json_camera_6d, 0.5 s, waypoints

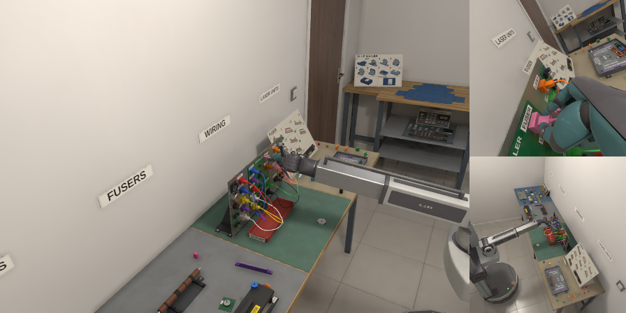R 176 8 1745, -70 12 70, 66 -26 70, 0, tips 13 39 120, 18 64 123, 7 33 70, -8 29 64, -17 31 57. Base. Camera 1964, -6 -88 -47
{"arm": {"position": [0.176, 0.008, 1.745], "rotation": [-0.267, -0.958, -0.104, 0.660, -0.260, 0.705], "gripper": 0.000, "thumb": [0.013, 0.039, 0.120], "index": [0.018, 0.064, 0.123], "middle": [0.007, 0.033, 0.070], "ring": [-0.008, 0.029, 0.064], "little": [-0.017, 0.031, 0.057]}, "base": [0.000, 0.000, 0.000]}

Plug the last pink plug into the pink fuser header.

{"arm": {"position": [0.171, 0.008, 1.747], "rotation": [-0.296, -0.948, -0.115, 0.620, -0.283, 0.732], "gripper": 0.000, "thumb": [0.017, 0.054, 0.113], "index": [0.020, 0.041, 0.115], "middle": [0.007, 0.033, 0.070], "ring": [-0.009, 0.029, 0.063], "little": [-0.016, 0.031, 0.058]}, "base": [0.000, 0.000, 0.000]}
